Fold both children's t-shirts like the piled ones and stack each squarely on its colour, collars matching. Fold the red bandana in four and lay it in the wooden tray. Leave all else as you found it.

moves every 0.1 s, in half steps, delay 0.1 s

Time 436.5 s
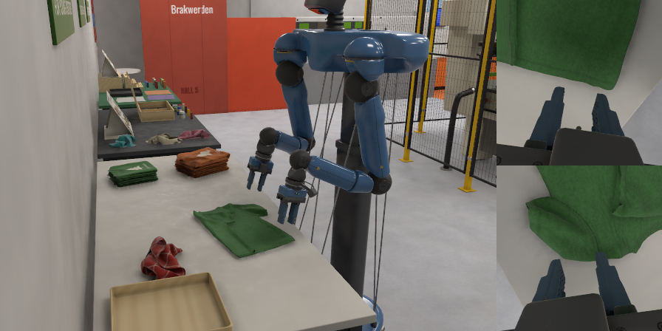C518 R503679706473596492407472476037e563645773 L531682630479597488584525548035e617651651

hold
hold
hold
hold
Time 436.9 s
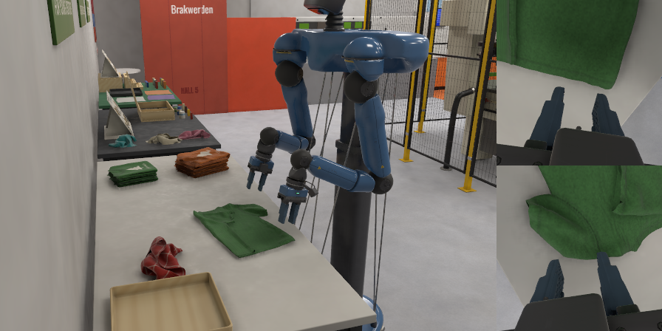C518 R503679706473596493407472476040e563645773 L531682630479597488584525548035e618651651

R504502499502494499500 L501504502
R509508495501488497497 L503508503501500497500
R516516492502480495500 L505516509502500495500
R520522490504474494500 L507522512504500494500
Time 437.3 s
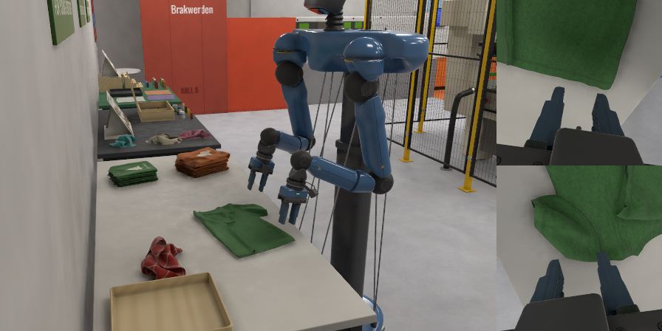C518 R504681705475596492408474470040e563645773 L532683631480597488584523549035e618650651

R522526489504470494496 L509524512504500494500
R522526489503468492495 L509524512504500494500
R520526490503466492500 L508526510503500492500
R516526492503466492500 L507524508503500492500
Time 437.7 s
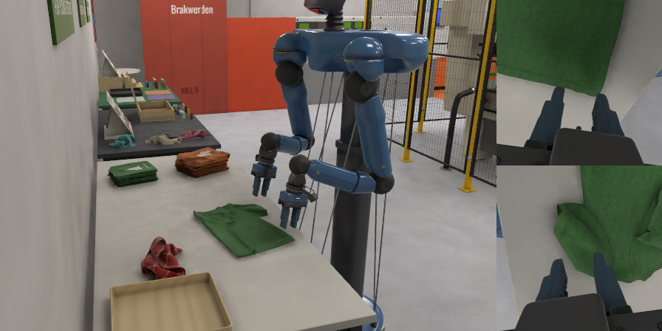C518 R509686703482598490417479448033e562645775 L533689633485598491585518549035e619650651

R512526493503468492500 L505524507504500494500
R507526495504472494497 L502522506504500494500
R504526499502482495500 L501522502
R502526499503492497500 L501522502501500497500
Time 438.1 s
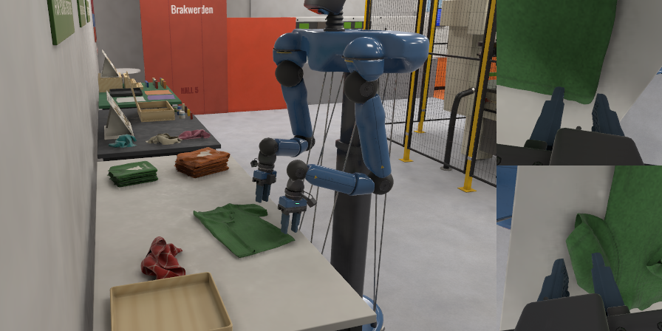C518 R511692702489599490430485430030e562645773 L534694635490599494586512550035e618651651

R502526499503498497500 L503522501503500497500
R500526500503498497500 L501520502
R498524501 L500520500501500497500
R497522499502498499500 L500518500
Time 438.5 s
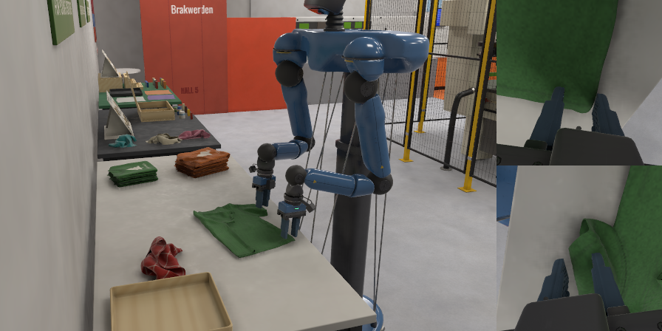C518 R511698702492599492432488428029e562646772 L534699635491600495586510550035e618651651

R497516499502498499500 L500512500
R500512500 L501508502
R500506500
hold
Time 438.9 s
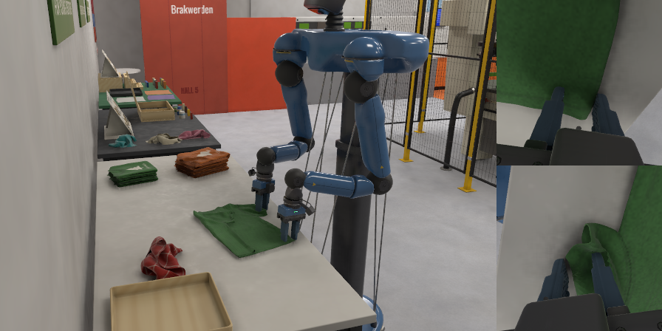C518 R511702701493599492432489427029e562646771 L534702635492600495586509550035e617651651

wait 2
R500502500 L500502500
L500504500
R500504500 L500504500
L499504498
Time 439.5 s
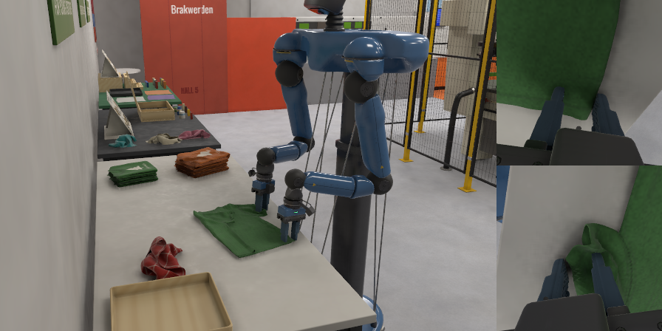C518 R511702702492599492432489427029e562646771 L534702635492600495586509550035e618651651

R499504498
R499504498 L500502500
R499506498501500497500
R499506498501500497495 L499504498500500500493
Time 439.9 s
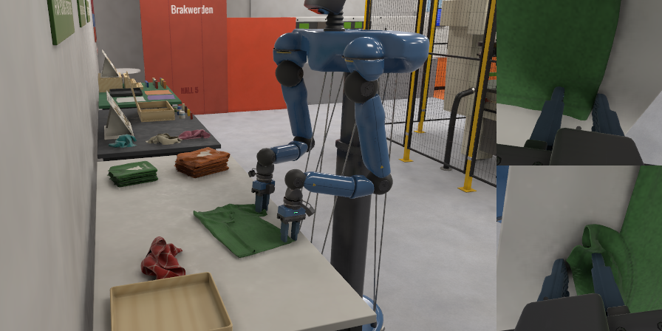C518 R511702702492599492432489427030e562646771 L534702635492600495586509550035e617651651

R497504497500500500500 L497504497
R496504495500500500491 L494504496500500500490
L492502495
R496504495500500500486 L492502495500500500490
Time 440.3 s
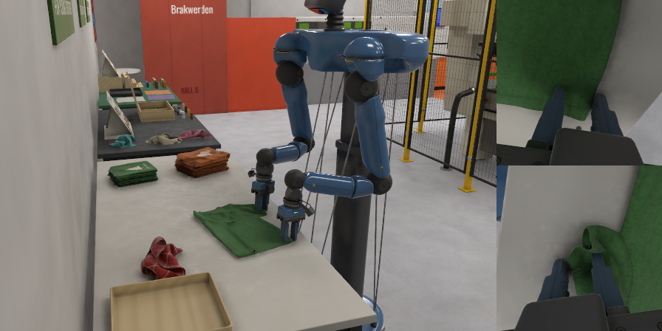C518 R511702701493600493432490427030e561647770 L534702635492600496586509550026e617651651

R496502495 L492502495
R493502494500500500471 L490502495500500500492
R491504493 L486502492500500500492
R493504492 L489502494500500500495
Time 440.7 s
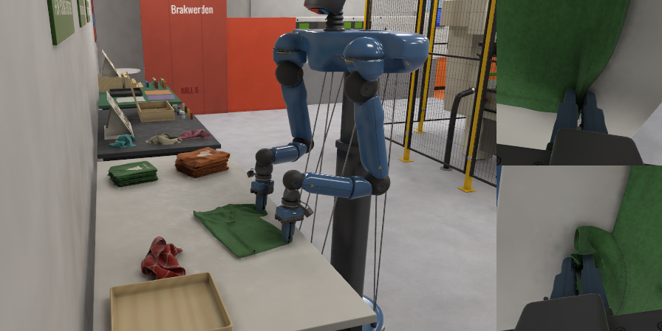C518 R510702700493599493432490427004e561647769 L532702633492600496586509550006e615651651

hold
L497504497
L497504499
hold
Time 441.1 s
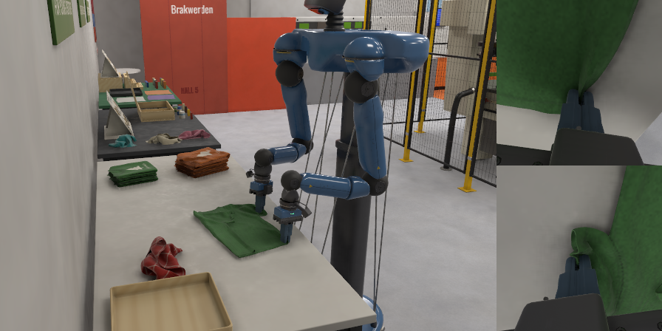C518 R509702699493599493432490427003e560648768 L531702633492600496586509550004e613652651

hold
R497502499
R497500499498502501500 L497502499
R496494500498506501500 L497498499
R496486500498508501500 L497496499
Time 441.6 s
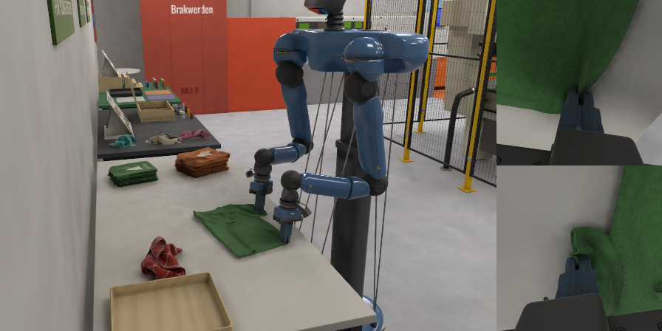C518 R509702699493599492432489428003e560648768 L530702633492600496586509550004e613652651

R492478497497510503500 L497492499
R492472495495512504500 L497488497501500497500
R490466495495514504500 L497486497
R484462493493516505500 L495486498
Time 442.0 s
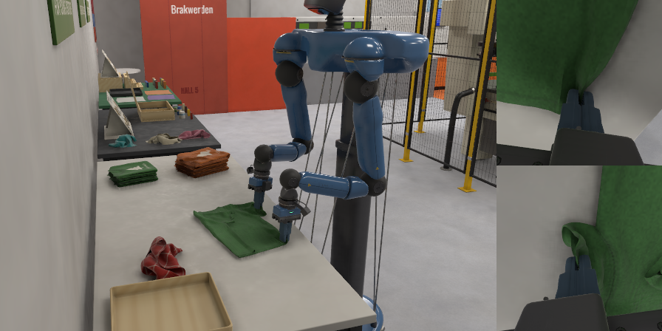C518 R507697698490599490426486434003e560648768 L530700632493600496586508550004e612652651

R479460491493516503500 L495486498
R475460490493518503500 L492484497
R473462491493520503500 L492484495
R472464489493520503500 L492484495501500497500
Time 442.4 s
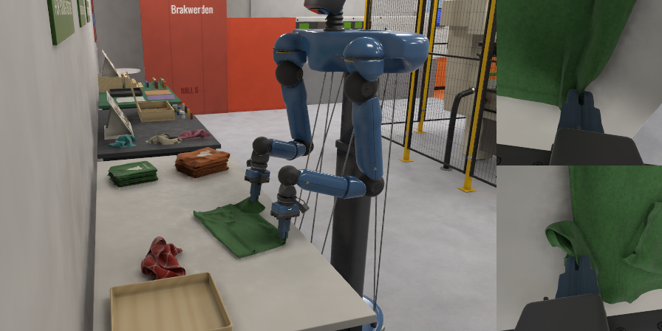C518 R502688696486598486419480445003e560648765 L528697631493600496586508550004e610653650

R469466486494518500500 L489486494
R466468485493518498500 L489488494501500497500
R465470486493518498500 L489488494
R465474486493518498500 L489490494501500497500
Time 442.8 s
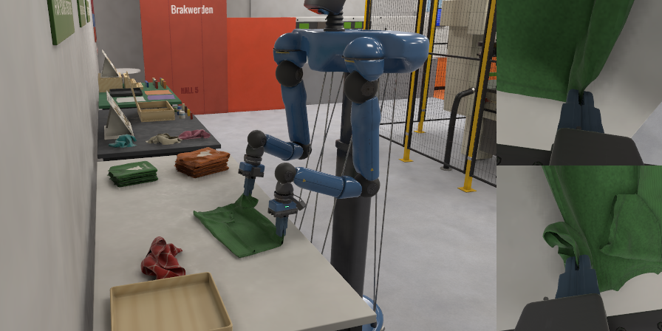C518 R495681693484597483412478459003e557651759 L526694630495600497586506550004e606653650

R464478484494518496500 L489490494501500497500
R462482485495518493500 L489492494501500497500
R462488485495518493500 L488494492501500497500
R459492484495518491500 L488496492503500497500
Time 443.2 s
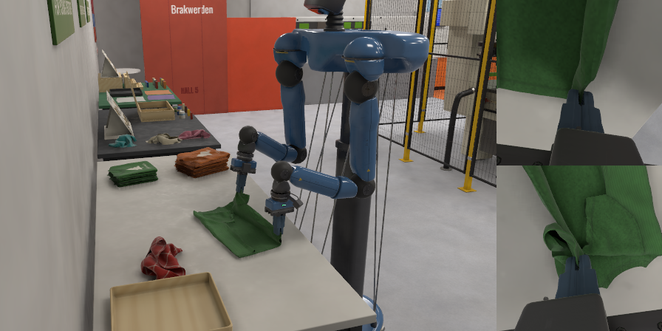C518 R487676690485597481406480472003e551653750 L524692629496600498587504550004e601654649

R459494484496518491500 L489498494502500495500
R461498483498518488500 L486498492502500495500
R461504483499518487500 L488500492502500495500
R462508485499518485500 L488502492503500497500
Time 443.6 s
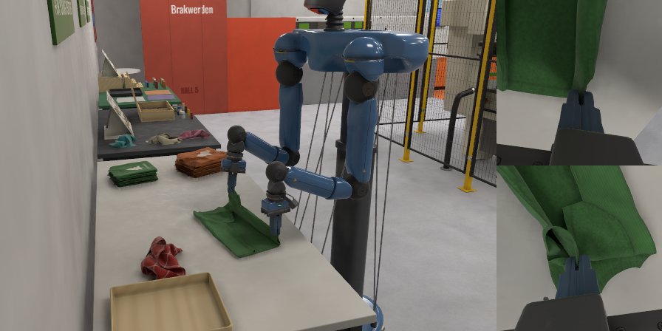C518 R478676686490598480402487486003e542654742 L521692627500600500587500550004e596654647

R462512485499518485500 L489504494502500495500
R465516486501518485500 L490504495502500495500
R465518486502518482500 L490506495502500495500
R466522485502518482500 L489508494504500494500
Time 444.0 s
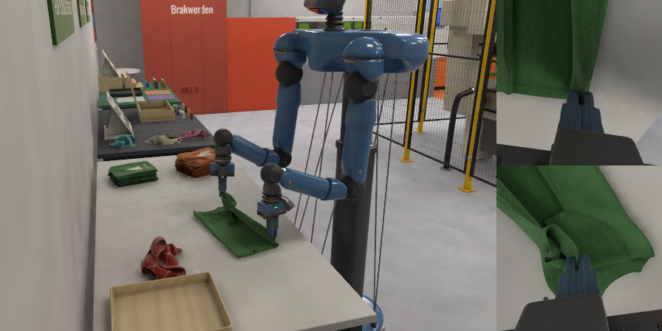C518 R470679683499598481400499499003e533654735 L519693626504600502587496550004e591654646

R467526487504518481500 L491510493504500494500
R470530488505518481500 L492512495504500494500
R473532491505520481500 L492512495504500494500
R477534490505520481500 L494512496503500492500
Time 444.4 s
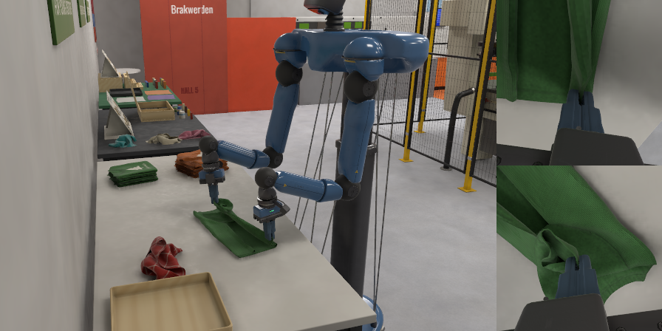C518 R463685680512598484402514513003e523652730 L516695624508600505586491550004e587654645

R479534491505518481500 L495512498502500493500
R483534494505516481500 L495512498502500495500
R487530494506514483500 L497510497502500495500
R490526495506512487500 L497510497502500495500
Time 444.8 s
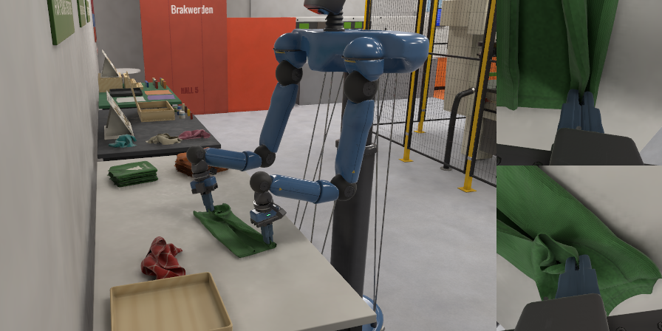C518 R459693678525596485408528527003e514649726 L515698623513599507586485549004e583653643

R493520498505510490500 L499508498503500497500
R496516500503508492500 L500506500
R497510499502506495500
R497506499501504497500 L500502500499500498500
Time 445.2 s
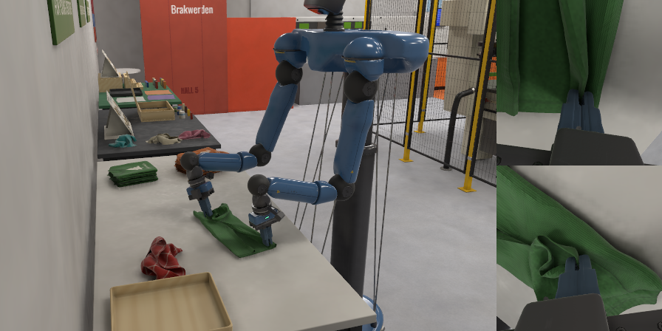C518 R458697678531594487412534534003e510647724 L514700623515599509585483549004e581653643

hold
hold
hold
hold
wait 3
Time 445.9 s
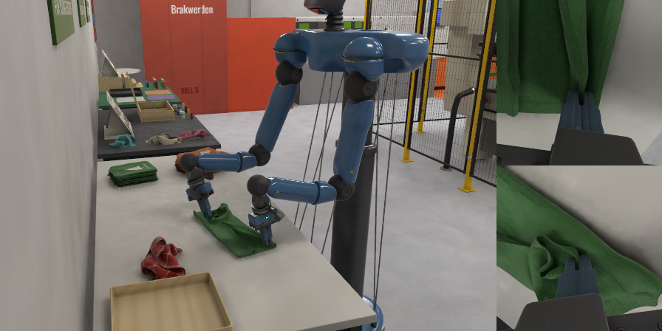C518 R457698677531594487413534535003e509647724 L514700623515598509585482549004e581653643

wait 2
R500500500500500500511
R500498500
R498496501500500500514
R498494501
R498494501500500500511
R498492501
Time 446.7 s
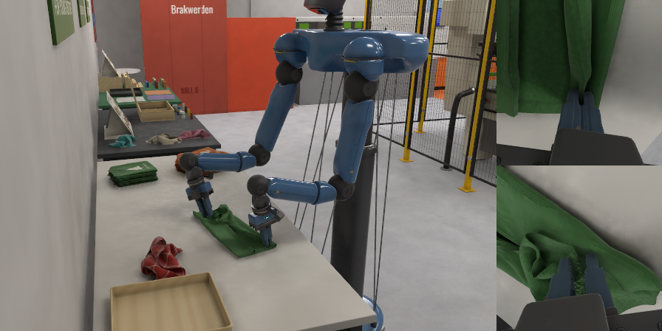C518 R457697678532594487413534535021e509647724 L514700623515598509585482549004e581653643

R496488501499500503500
R497486503498500505500
R495484504498500505503
R494482502498500505500
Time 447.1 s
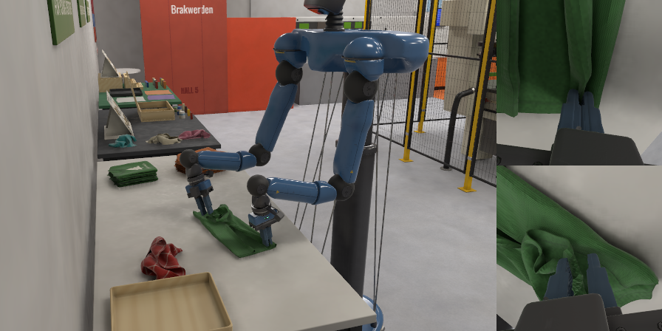C518 R456695678529595485412532535024e509647724 L514700623515598509585482549004e581653643

R494480502498500505500
R497482503499494509500
R500484504503488514500
R505486507506482515500
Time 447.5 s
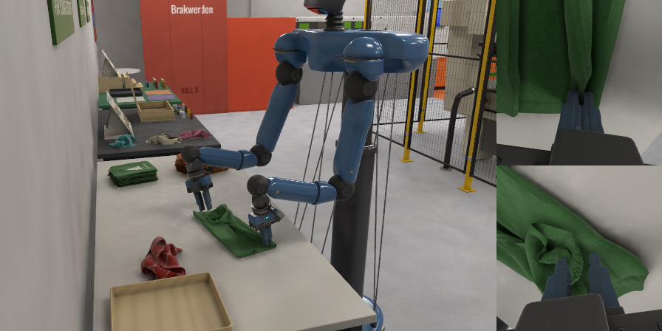C518 R455691679524596485409527532024e510648725 L514700623515598509585482549004e581653643

R505484509506480517504
R510484509507480519500
R513486510507480519505
R514486509506480517500
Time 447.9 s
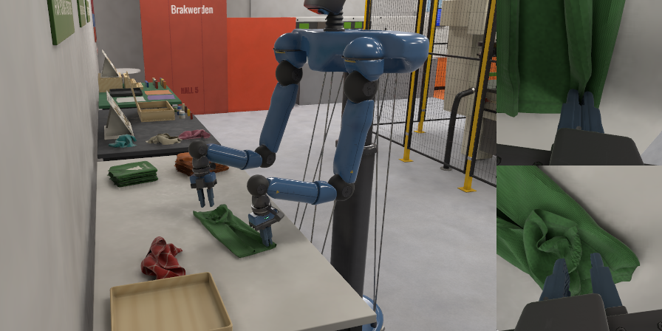C518 R457687681512599493403513519029e515649725 L514700623515598509585482549004e581653643

R514486509506480517500
R515484511507480519500
R518486512507480519500
R519486510503480514500
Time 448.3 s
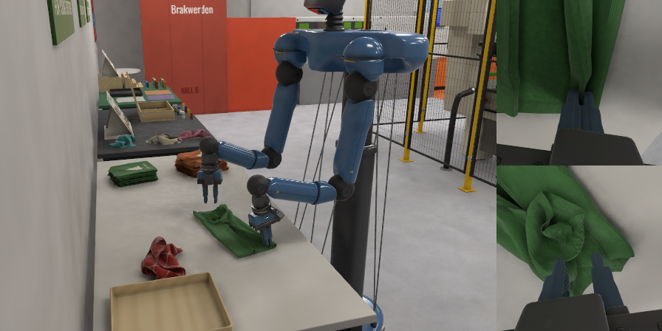C518 R460684683499600499400499504029e521651727 L514700623515598509585482549004e581653643

R520486512502480510503
R520486514501478508500
R521486515499478509504
R524484517498478507500
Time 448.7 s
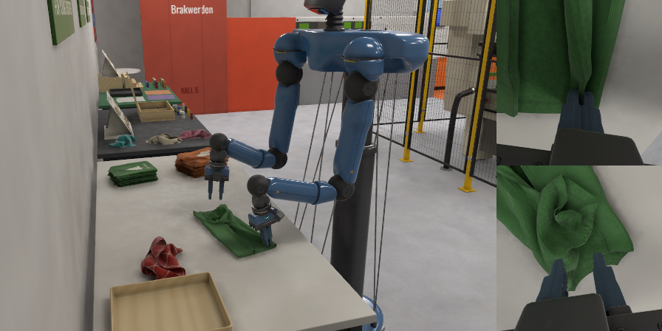C518 R464681686491600499401491488033e527653731 L514700623515598509585482549004e581653643

R527486520498478507500
R527488520498478507500
R526488518498480507500
R520490514500486504500
